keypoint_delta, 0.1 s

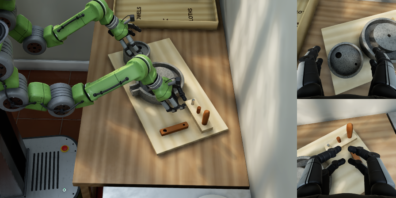R 157 1207 933, 64 76 -5, -11 3 -99, 15, tips 18 -20 145, 18 11 143, -18 11 143, -18 -11 143. L -18 1214 1276, 64 77 5, 6 1 -100, 126, tips 18 74 147, 18 -74 147, -18 -74 147, -18 74 147. Base. Camera 1333, 2 78 62, 100 -3 0

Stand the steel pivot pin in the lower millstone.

R533507538510494502509493491t500498502i500511504m500511504r500489504 L500500500500500500500500500r500500500 B500500500
